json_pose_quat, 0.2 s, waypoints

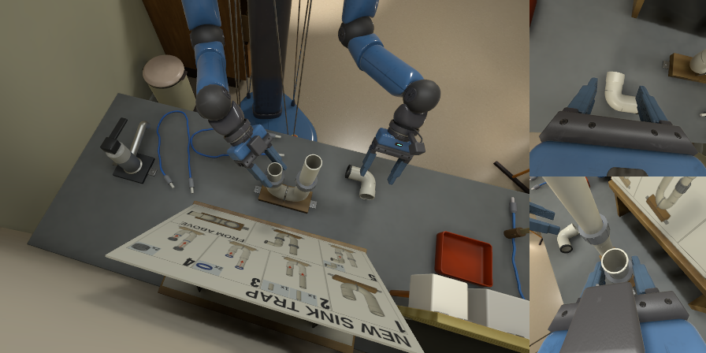R 600 -39 153, 52 57 -64, 74 -67 1, 49. L 592 254 87, 53 -25 -81, -34 -94 6, 69. Base. Camera 850 -79 767, -37 3 -93, 6 100 0
{"right": {"position": [0.600, -0.039, 0.153], "rotation": [0.169, -0.826, -0.369, -0.390], "gripper": 0.049}, "left": {"position": [0.592, 0.254, 0.087], "rotation": [0.082, 0.939, -0.157, 0.294], "gripper": 0.069}, "base": [0.000, 0.000, 0.000]}

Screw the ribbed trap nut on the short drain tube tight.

{"right": {"position": [0.600, -0.039, 0.151], "rotation": [0.105, -0.877, -0.227, -0.410], "gripper": 0.042}, "left": {"position": [0.593, 0.254, 0.087]}}
